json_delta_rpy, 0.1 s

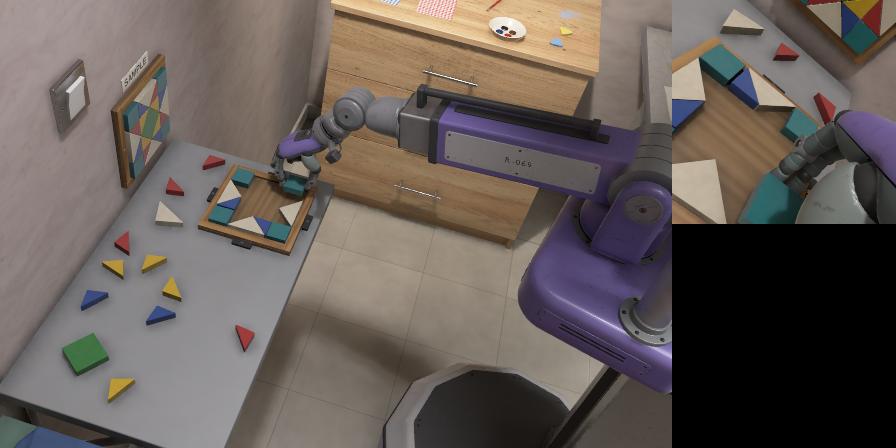R 645 99 50, -8 -1 -100, 96 28 -8, 34, tips 15 22 122, 24 71 123, 6 71 123, -8 28 65, -17 31 57. Base. Camera 115 1016 1071, 29 -62 -73, -84 -53 12

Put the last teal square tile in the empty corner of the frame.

{"arm": {"grip": 0.21}}
